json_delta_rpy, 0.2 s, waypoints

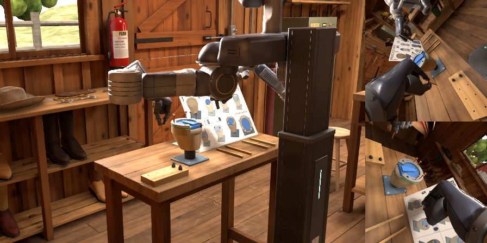R 405 -164 1013, 14 0 -99, 71 70 10, 0, tips 21 44 80, 18 48 125, 7 44 74, -10 40 66, -22 39 60. L 390 175 1009, 13 -6 -99, 2 100 -6, 0, tips 15 -37 125, 16 -55 126, 7 -45 65, -10 -42 58, -22 -41 52. Base. Camera -748 1137 1394, 71 -66 -25, -69 -73 -1

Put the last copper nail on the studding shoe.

{"right": {"position": {"x": -0.3, "y": -0.1, "z": -0.5}, "rotation": {"roll": 0.1, "pitch": 0.0, "yaw": 0.0}, "thumb": {"thumb_x": -0.1, "thumb_y": -0.1, "thumb_z": -0.1}, "index": {"index_x": 0.0, "index_y": -0.2, "index_z": 0.3}, "middle": {"middle_x": 0.0, "middle_y": 0.0, "middle_z": -0.1}, "ring": {"ring_x": 0.0, "ring_y": 0.0, "ring_z": -0.1}, "little": {"little_x": 0.2, "little_y": 0.1, "little_z": -0.2}}, "left": {"position": {"x": 16.1, "y": -62.8, "z": 10.3}, "rotation": {"roll": -0.3, "pitch": -0.3, "yaw": 0.1}, "thumb": {"thumb_x": 1.1, "thumb_y": -8.7, "thumb_z": -3.1}, "index": {"index_x": 1.1, "index_y": 7.9, "index_z": -2.5}, "middle": {"middle_x": 0.0, "middle_y": 0.3, "middle_z": 0.0}, "ring": {"ring_x": -0.1, "ring_y": -0.1, "ring_z": -0.1}, "little": {"little_x": 0.3, "little_y": 0.0, "little_z": -0.1}}, "base": {"forward": -0.2, "left": 0.0, "turn_left": 0.0}}
